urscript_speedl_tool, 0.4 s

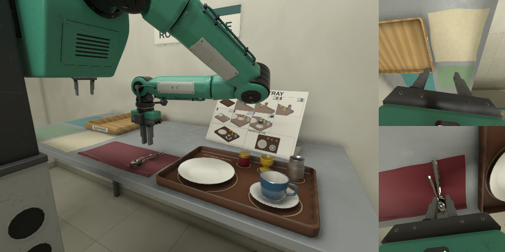R -162 250 723, 0 100 -1, 86 -1 -51, 20. L -551 93 1049, -18 97 18, -71 0 -70, 62. Base. Camera 335, 0 25 97, 100 0 0

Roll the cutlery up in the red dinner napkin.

speedl(in_tool([-0.083, 0.078, 0.012, 0.10, -0.01, 0.00]), a=5) # right
rq_move(193) # right
speedl(in_tool([0.119, -0.043, -0.004, -0.07, 0.08, -0.40]), a=5) # left
rq_move(124) # left
set_base([0.000, 0.000, 0.000])
